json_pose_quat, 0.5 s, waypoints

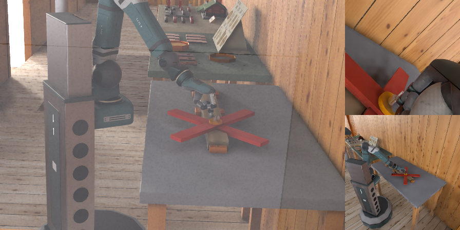R 263 -428 897, 13 -30 -95, 38 -87 33, 0, tips 21 44 80, 17 49 125, 6 44 74. Base. Camera -756 -1937 1509, 47 82 -32, 87 -49 5
{"arm": {"position": [0.263, -0.428, 0.897], "rotation": [0.162, 0.965, 0.201, 0.034], "gripper": 0.000, "thumb": [0.021, 0.044, 0.080], "index": [0.017, 0.049, 0.125], "middle": [0.006, 0.044, 0.074]}, "base": [0.000, 0.000, 0.000]}

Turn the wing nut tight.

{"arm": {"position": [0.286, -0.431, 0.897], "rotation": [0.162, 0.962, 0.218, 0.036], "thumb": [0.022, 0.044, 0.081], "index": [0.016, 0.052, 0.125], "middle": [0.006, 0.043, 0.075]}}
